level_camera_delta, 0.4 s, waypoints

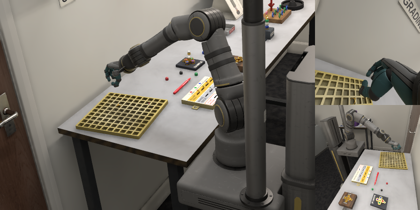R -264 867 1690, -32 94 12, -53 -28 80, 6, tips 15 26 91, 15 53 92, 5 36 62. Base. Camera 1844, -5 50 86, 99 11 0

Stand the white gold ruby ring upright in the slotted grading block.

R540510535525411479500t500500500i500500500m500500500 B500500500
